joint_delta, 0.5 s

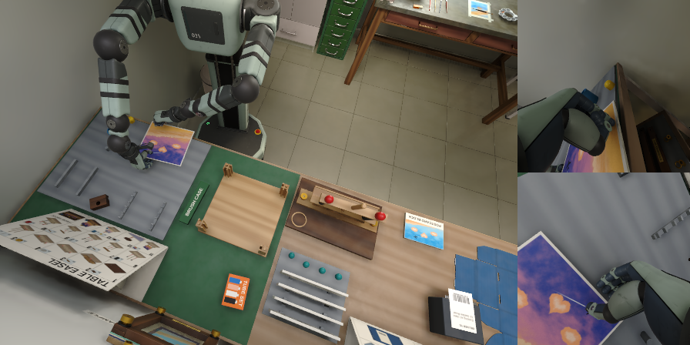R joints 102 0 6 61 8 -48 0, 531 -178 34, -70 5 -72, 71 -5 -70, 26, tips 12 20 104, 17 59 106, 3 59 105, -11 59 102. L joints 83 2 52 95 -7 14 -94, 361 -188 32, 5 -34 -94, -13 93 -34, 0, tips 18 -37 68, 15 -39 104, 5 -37 63, -8 -34 56. Torso joints 766. Base. Camera 937 326 962, -42 -4 -91, -18 98 3

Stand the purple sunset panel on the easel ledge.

R468500491433495425491499t500500500i500500500m500500501r500500500 L500500499499500500500500t500500500i499498501m500500500r500500501 B500500500
